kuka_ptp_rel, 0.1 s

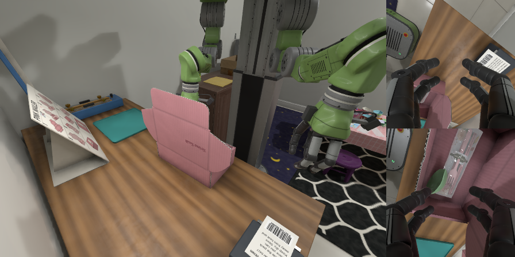R joints -31 -8 83 31 38 -120 42, 525 45 913, 13 3 -99, 86 49 13, 62, tips 19 -39 146, 18 39 146, -18 39 146, -18 -39 146. L joints 35 1 87 25 67 -147 -121, 505 441 989, 7 -10 -99, 85 52 1, 37, tips 18 26 146, 18 -27 146, -18 -27 147, -18 26 146. Torso joints 711. Base. Camera 929 478 1287, -60 -60 -54, -70 71 -1

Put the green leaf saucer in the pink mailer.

R: PTP_REL {A1 0.97, A2 -1.51, A3 0.59, A4 1.47, A5 0.64, A6 -0.62, A7 -4.68}
R: GRIP(52.4)
L: PTP_REL {A1 -0.01, A2 0.09, A3 -0.10, A4 -0.02, A5 -0.03, A6 0.03, A7 -0.02}
L: GRIP(37.2)
